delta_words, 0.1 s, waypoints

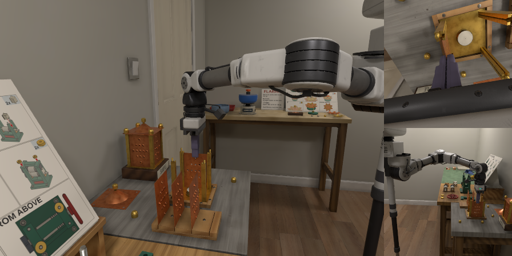R 7 263 772, 0 100 0, -24 0 -97, 0. Base. Camera 1188, 0 23 97, 100 2 0

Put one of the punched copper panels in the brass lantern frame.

R down 1 tipaway 0 open 28 B499500500
